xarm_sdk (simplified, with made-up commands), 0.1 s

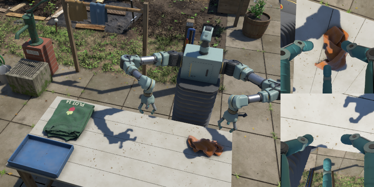R 453 -304 229, 0 1 -100, -34 -94 -1, 59, tips 0 -38 146, 32 19 147, -32 19 146. L 431 236 198, 0 0 -100, 71 71 0, 60, tips 0 38 147, 33 -19 146, -33 -19 147. Base. Camera 1653 -34 1523, -71 -19 -68, -27 96 1
right.set_servo_cartesian([453.1, -304.1, 228.6, -179.7, 0.1, -19.9])
right.set_gripper_position(356)
right.move_thumb(0.0, -38.2, 146.3)
right.move_index(32.5, 18.7, 146.5)
right.move_middle(-32.4, 19.0, 146.4)
left.set_servo_cartesian([431.1, 235.9, 198.5, -179.9, 0.1, 135.1])
left.set_gripper_position(358)
left.move_thumb(0.0, 38.2, 146.6)
left.move_index(32.6, -19.0, 146.3)
left.move_middle(-33.0, -18.9, 146.6)
base.move(0.0, 0.0, 0.0)

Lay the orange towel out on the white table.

right.set_servo_cartesian([452.6, -296.0, 227.7, -179.7, 0.2, -21.5])
right.set_gripper_position(303)
right.move_thumb(0.0, -34.3, 146.3)
right.move_index(28.6, 16.7, 146.5)
right.move_middle(-28.5, 16.0, 146.4)
left.set_servo_cartesian([431.2, 236.1, 198.4, -179.8, 0.2, 135.1])
left.move_thumb(0.0, 38.3, 146.6)
left.move_index(32.6, -19.2, 146.2)
left.move_middle(-33.1, -18.9, 146.5)
